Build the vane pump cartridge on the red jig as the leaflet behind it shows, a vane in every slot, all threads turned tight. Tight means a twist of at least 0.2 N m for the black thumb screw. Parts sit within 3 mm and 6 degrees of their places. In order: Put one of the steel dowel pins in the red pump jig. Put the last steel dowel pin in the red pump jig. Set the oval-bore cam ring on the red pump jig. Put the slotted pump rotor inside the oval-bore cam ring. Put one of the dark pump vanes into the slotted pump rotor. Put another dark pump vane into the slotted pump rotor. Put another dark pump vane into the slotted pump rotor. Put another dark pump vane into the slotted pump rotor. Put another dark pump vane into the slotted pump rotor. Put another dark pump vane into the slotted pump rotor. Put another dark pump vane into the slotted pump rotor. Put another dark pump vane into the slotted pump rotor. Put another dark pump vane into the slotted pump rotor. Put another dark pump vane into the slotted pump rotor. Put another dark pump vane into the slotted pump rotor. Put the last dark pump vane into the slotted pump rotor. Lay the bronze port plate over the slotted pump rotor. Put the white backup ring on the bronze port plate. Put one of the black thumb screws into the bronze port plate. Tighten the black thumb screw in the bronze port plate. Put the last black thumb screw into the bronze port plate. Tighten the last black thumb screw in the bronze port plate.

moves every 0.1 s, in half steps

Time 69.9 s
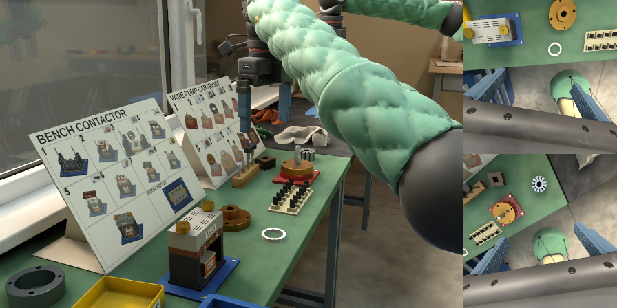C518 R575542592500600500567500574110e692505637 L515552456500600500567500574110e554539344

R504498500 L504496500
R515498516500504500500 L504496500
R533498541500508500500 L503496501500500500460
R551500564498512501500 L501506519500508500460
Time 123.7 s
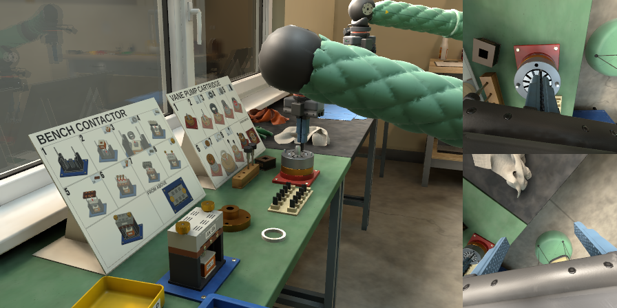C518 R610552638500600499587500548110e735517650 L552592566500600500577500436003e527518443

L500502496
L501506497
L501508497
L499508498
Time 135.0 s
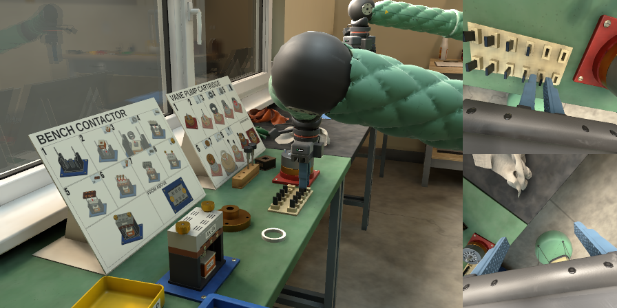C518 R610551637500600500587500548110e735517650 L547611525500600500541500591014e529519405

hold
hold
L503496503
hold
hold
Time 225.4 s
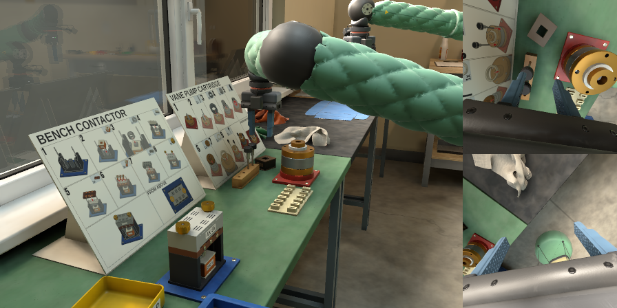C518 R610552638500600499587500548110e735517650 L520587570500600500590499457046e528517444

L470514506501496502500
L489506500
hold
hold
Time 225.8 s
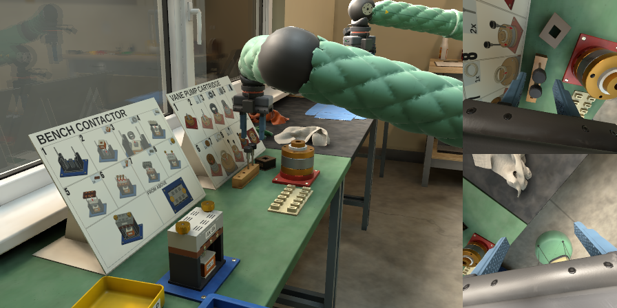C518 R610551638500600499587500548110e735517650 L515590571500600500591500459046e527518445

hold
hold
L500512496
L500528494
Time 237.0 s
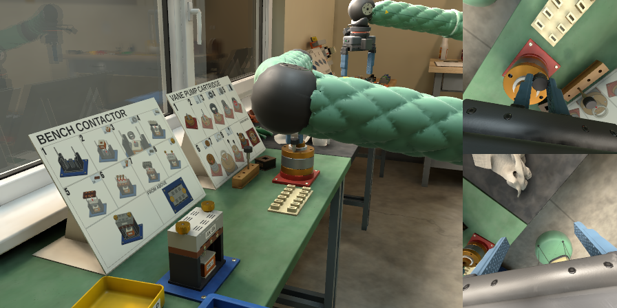C518 R610551638500600499587500548110e735517650 L544588552500600500400500496024e523532427

hold
hold
L501498497500498500511
hold
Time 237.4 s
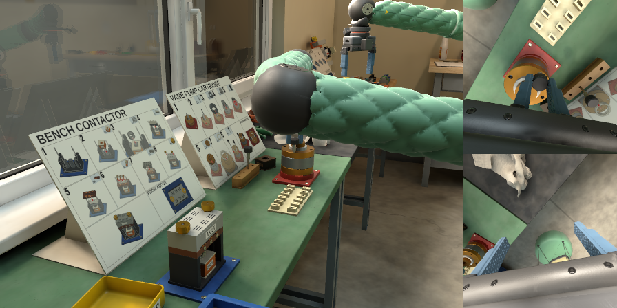C518 R610551638500600499587500548110e735517650 L544588552500600500400500498024e523532427

hold
hold
L502498499500494500500
L502498499500454500500
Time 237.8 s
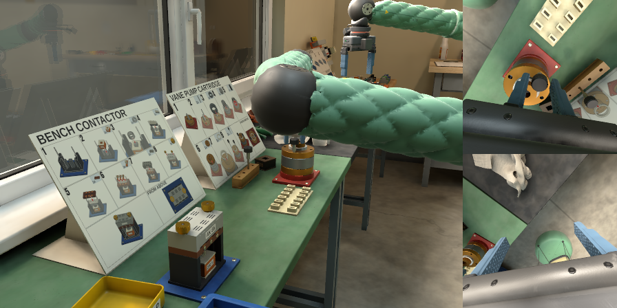C518 R610551638500600499587500548110e735517650 L544588552500600500400500495035e523532427

L502496499500412500500e502490510
L501496497500394500500
L501496497500390500500e503488512
L502498499500388500500
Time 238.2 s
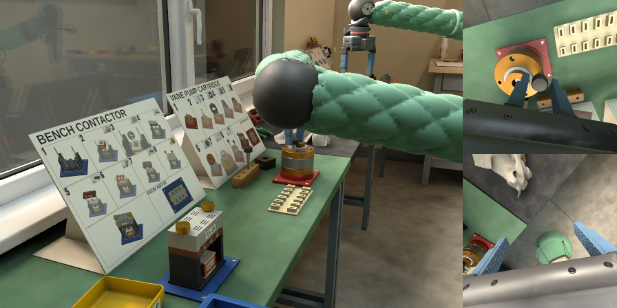C518 R610551638500600499587500548110e735517650 L544588552500600500430500429035e523529427

L502496499500392500500e503488512
L501496497500390500500
L501496497500388500500e504484511
L501498497500390500500
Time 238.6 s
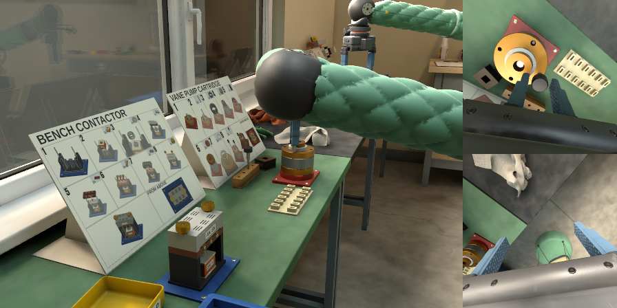C518 R610552638500600499587500548110e735517650 L544588552500600500505500400035e524526427

L502496499500390500500e503486514
L502498499500388500500e504484516
L501496497500392500500
L501498497500390500500e505484513
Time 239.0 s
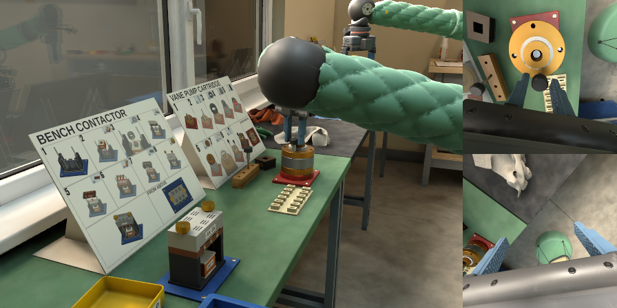C518 R610551638500600499587500548110e735517650 L544588552500600500578500437035e526522427

L499498498500390500500
L502496499500388500500e506480515
L502498499500392500500
L502496499500392500500e506482515
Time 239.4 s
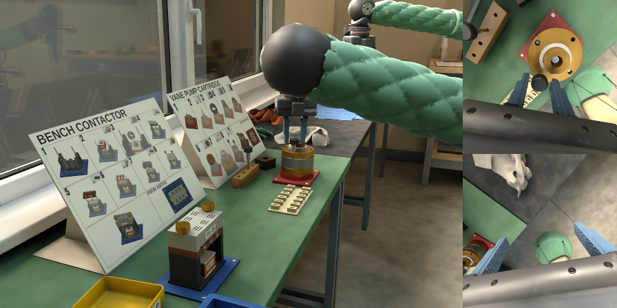C518 R610551638500600499587500548110e735517650 L544588552500600500599500516035e527516428

L501498497500390500500
L501496497500390500500e508478514
L501496497500392500500
L501496497500392500500e508480514
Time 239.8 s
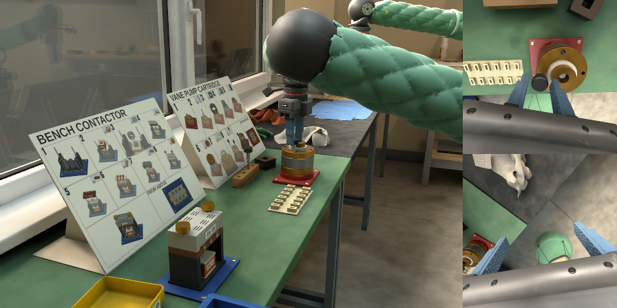C518 R610551638500600499587500548110e735517650 L544588552500600500555500583035e529511428

L502498499500388500500
L502498499500388500500e509476518
L501496497500396500500
L501496497501436502500
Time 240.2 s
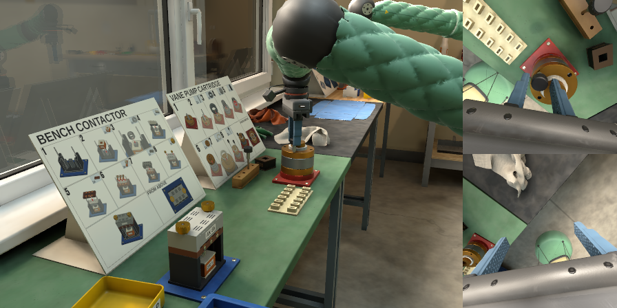C518 R610551638500600499587500548110e735517650 L544588552500600500476501597035e532505429

L501498497501478502500
hold
L499498498500500500465
hold
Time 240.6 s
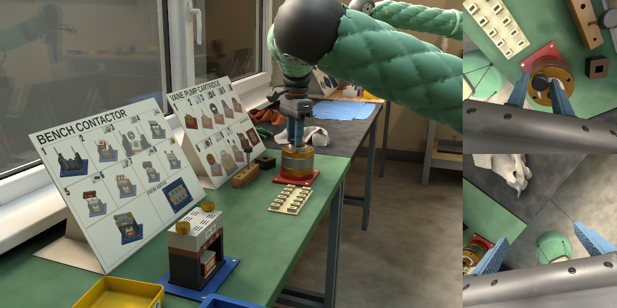C518 R610551638500600499587500548110e735517650 L544588552500600500467500594034e532504429

hold
hold
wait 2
L502496499500548500500e494514511
L502496499500594500500
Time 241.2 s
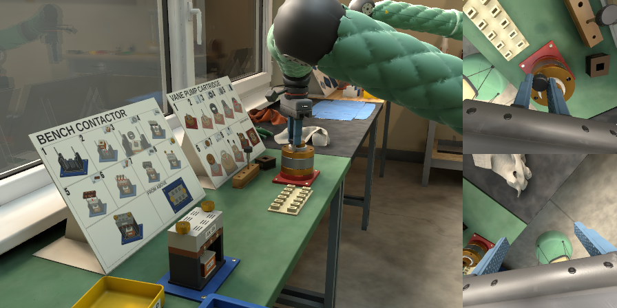C518 R610551638500600499587500548110e735517650 L544588552500600500480500598024e532505429

L502496499500610500500e484536509
L502496499499612498500
L502496499500610500500e487532510
L502496499500612500500
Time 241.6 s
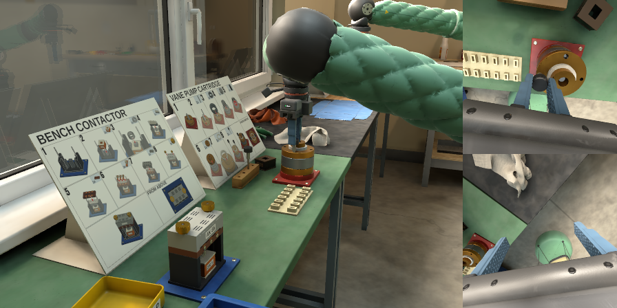C518 R610551638500600499587500548110e735517650 L544588552500600500560500580024e529512428

L502496499500610500500e489530511
L502496499500612500500
L502496499500610500500e491526510
L501496497500610500500
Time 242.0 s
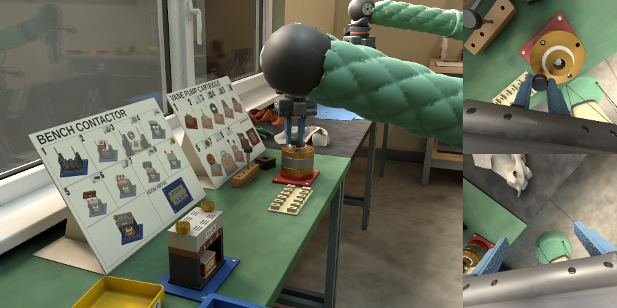C518 R610551638500600499587500548110e735517650 L544588552500600500600500509024e527517428

L501496497500610500500e491528510
L502496499500610500500
L502496499500608500500e492524512
L502496499500608500500
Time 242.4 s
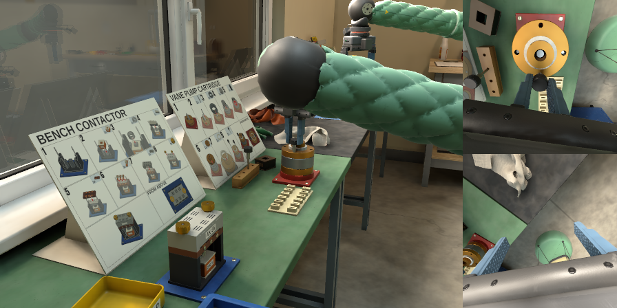C518 R610551637500600499587500548110e735517650 L544588552500600500574500432024e526522427

L502496499500608500500e493524514
L501496497500610500500
L501496497500612500500e494522511
L501496497500612500500
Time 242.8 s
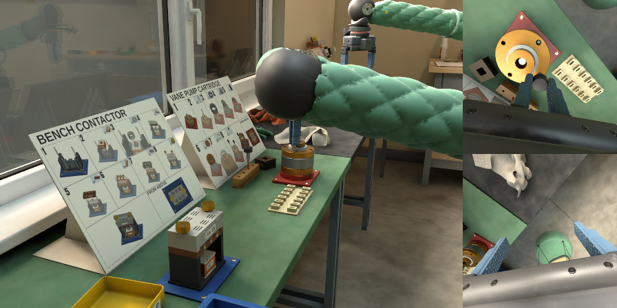C518 R610552638500600499587500548110e735517650 L544588552500600500500500400024e524526427

L502496499500610500500e494520513
L502496499500610500500
L502496499500610500500e496518510
L502496499500612500500
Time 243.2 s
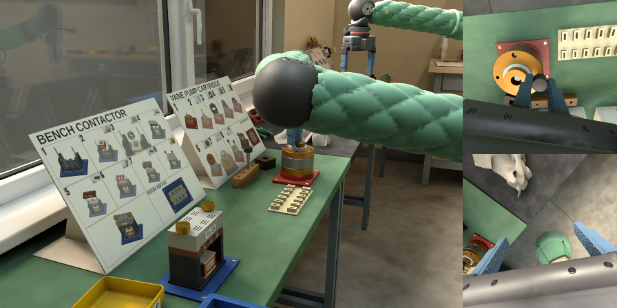C518 R610552637500600499587500548110e735517650 L544589552500600500426500433024e523530427

L502496499500610500500e495520509
L502496499500602500500
L502496499500564500500
hold
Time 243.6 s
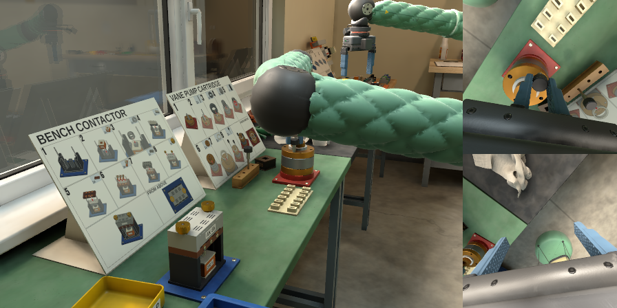C518 R610551637500600499587500548110e735517650 L544589552500600500400500496024e523533428

hold
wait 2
L502494499500500500511
hold
hold
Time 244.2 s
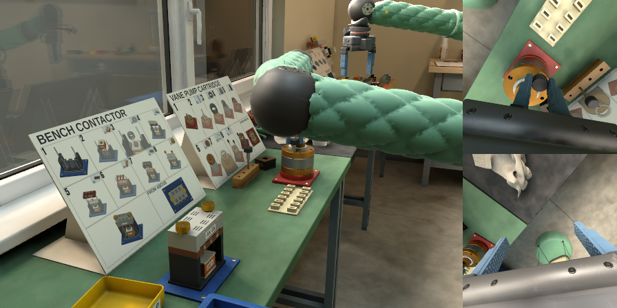C518 R610551638500600499587500548110e735517650 L544588552500600500400500498034e523533428

hold
L501498497500492500500
L501500497500454500500e501494508
L501498497500412500500
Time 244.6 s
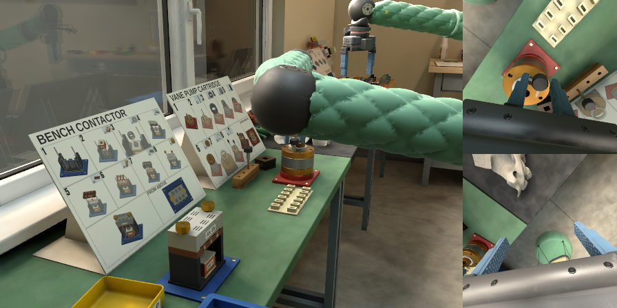C518 R610552638500600499587500548110e735517650 L544588552500600500401500483035e523532428

L502496499501394502500e502488510
L502496499501390502500
L501496497500388500500e503486507
L499500498500390500500
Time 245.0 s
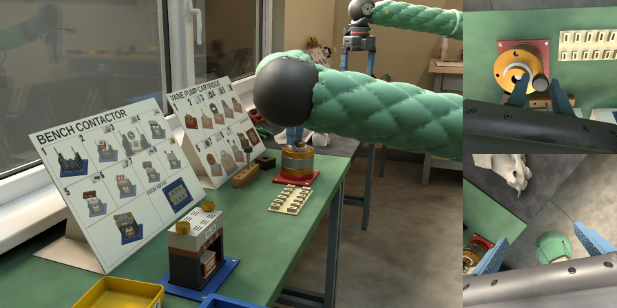C518 R610552638500600499587500548110e735517650 L544588552500600500445500416035e524529427

L499496498500390500500e504484509
L501498497500392500500
L502496499500388500500e503486512
L502498499500390500500
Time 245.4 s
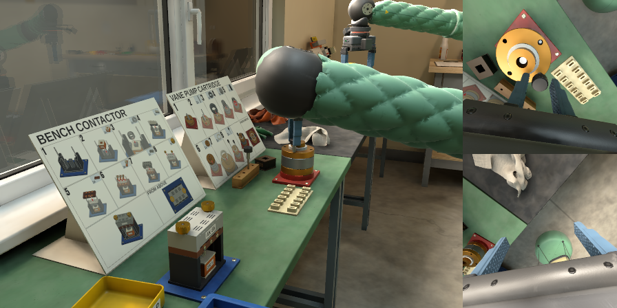C518 R610551638500600499587500548110e735517650 L544588552500600500525500403035e525525428

L501496497500388500500e504486511
L501498497500388500500
L502496499500388500500e505482513
L502496499500392500500
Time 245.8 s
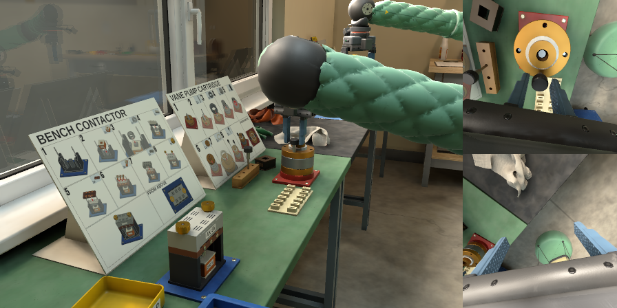C518 R610551638500600499587500548110e735517650 L544588552500600500589500455035e526520428

L501496497500392500500e505482513
L501498497500388500500
L502496499500392500500e506482515
L501498497500390500500
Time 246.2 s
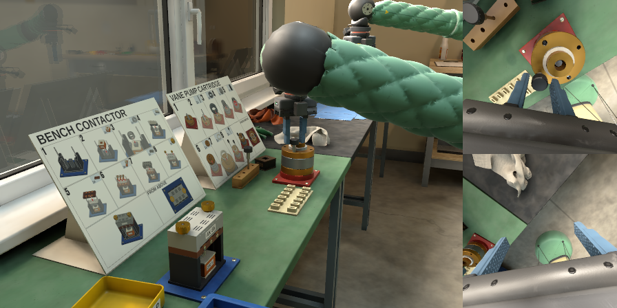C518 R610551638500600499587500548110e735517650 L544588552500600500593500536035e528515428

L501496497500390500500e508480514
L501496497500390500500
L502496499500392500500e507480517
L502498499500390500500
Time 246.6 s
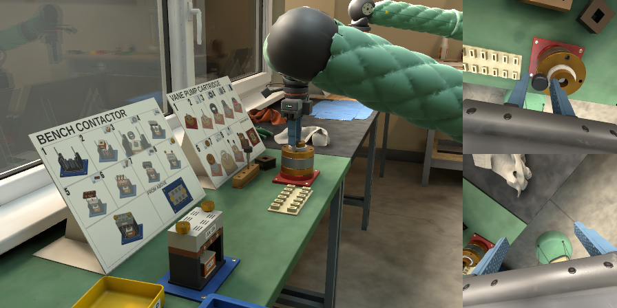C518 R610551638500600499587500548110e735517650 L544588552500600500535500594035e530510428

L501498497500392500500e509476518
L501498497500398500500
L501496497500438500500
L499496498501476502500
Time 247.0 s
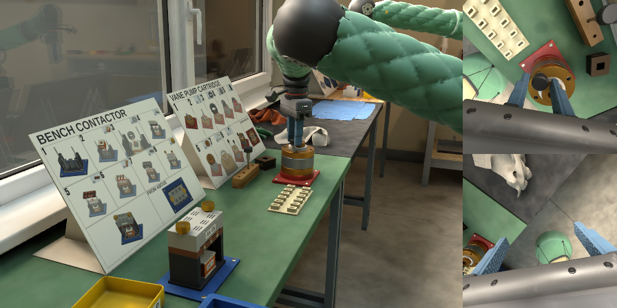C518 R610551638500600499587500548110e735517650 L544588552500600500469500595035e532505429

hold
L502498499500500500465
hold
hold
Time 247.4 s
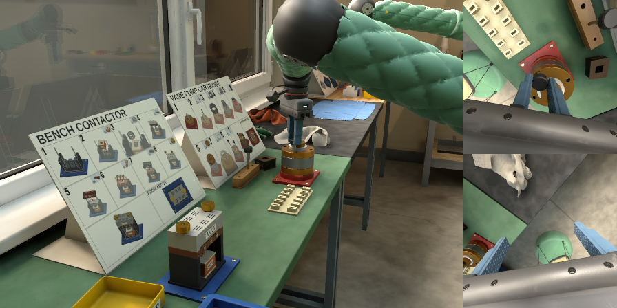C518 R610551638500600499587500548110e735517650 L544588552500600500467500594025e532505429

hold
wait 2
L501498497500548500500e493516509
L501498497500594500500
L501498497500608500500e486536508
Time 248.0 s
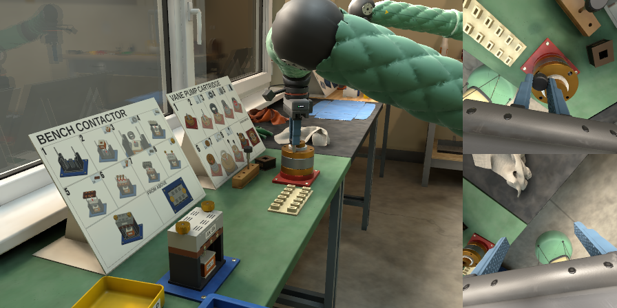C518 R610552638500600499587500548110e735517650 L544588552500600500501500600024e531507429

L502498499500610500500
L502498499500610500500e487532510
L502498499500610500500
L502498499500610500500e489528511
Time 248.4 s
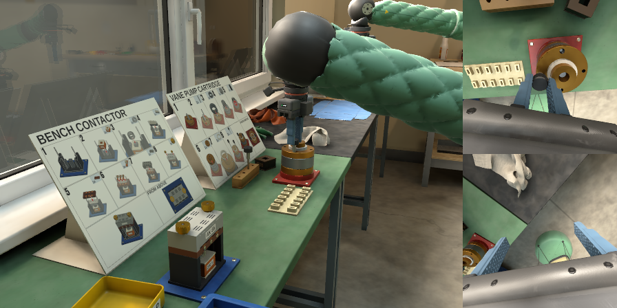C518 R610551637500600499587500548110e735517650 L544588552500600500575500567024e528513428

L502498499500610500500
L502498499500610500500e489530511
L502498499500612500500
L502498499500608500500e492526512
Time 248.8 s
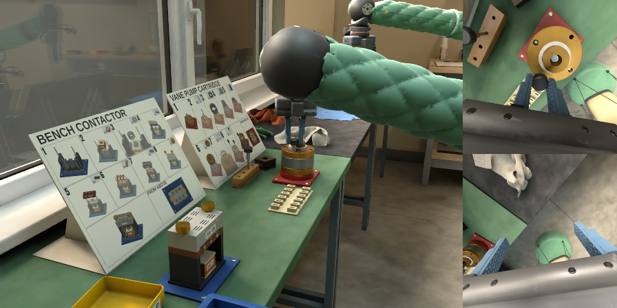C518 R610551637500600499587500548110e735517650 L544588552500600500599500489024e526519427

L502498499500612500500
L502498499500610500500e492526512
L502498499500608500500
L502498499500610500500e492526512
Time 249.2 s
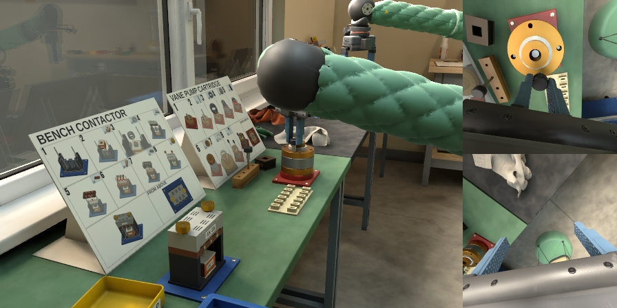C518 R610551638500600499587500548110e735517650 L544588552500600500559500419024e525523427

L502498499500612500500
L502498499500610500500e494522513
L502498499500610500500
L502498499500608500500e494522513
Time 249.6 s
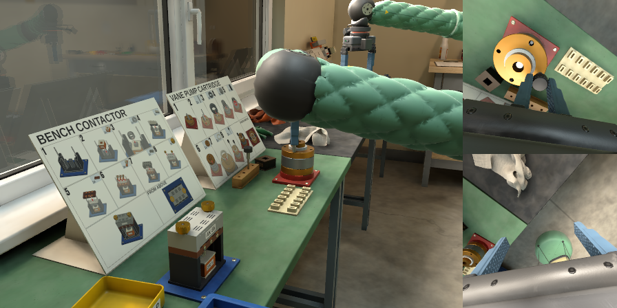C518 R610552638500600499587500548110e735517650 L544588552500600500479500402024e524528427

L502498499500610500500
L502498499500612500500e494520513
L502498499500612500500
L502498499500610500500e496520510
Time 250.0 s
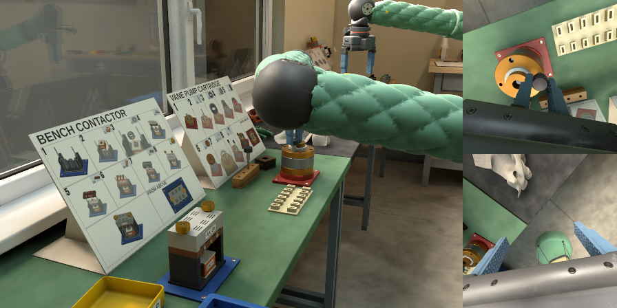C518 R610551638500600499587500548110e735517650 L544588552500600500413500450024e523531427

L501498497500604500500
L501498497500566500500
hold
L502498499500504500500
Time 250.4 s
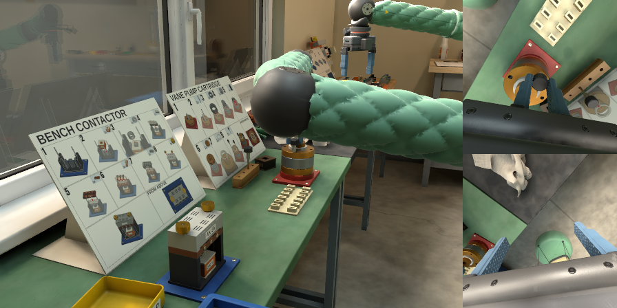C518 R610551638500600499587500548110e735517650 L544588552500600500400500497024e523534427

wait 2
L501498497
hold
L501498497500500500511
hold
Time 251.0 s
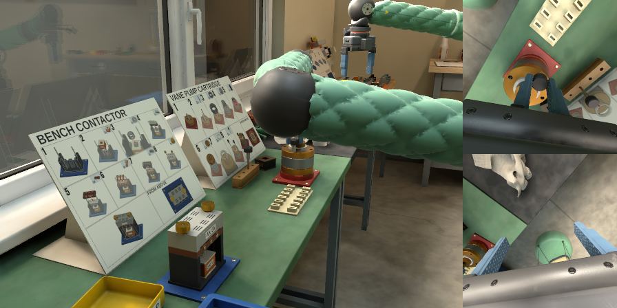C518 R610551638500600499587500548110e735517650 L544588552500600500400500498024e523534428

hold
hold
L502496499500474500500e501494513
L502496499500430500500
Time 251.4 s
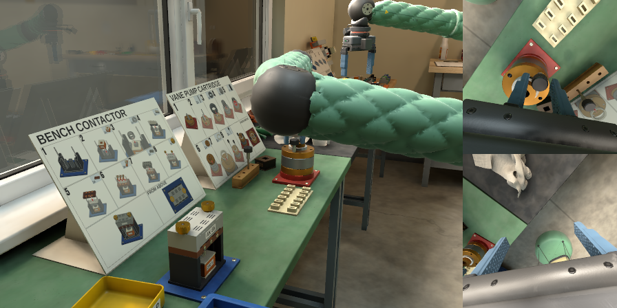C518 R610551638500600499587500548110e735517650 L544588552500600500402500482035e523533428

L502496499500400500500e502490510
L501498497500392500500
L501496497500392500500e503488512
L501498497500392500500
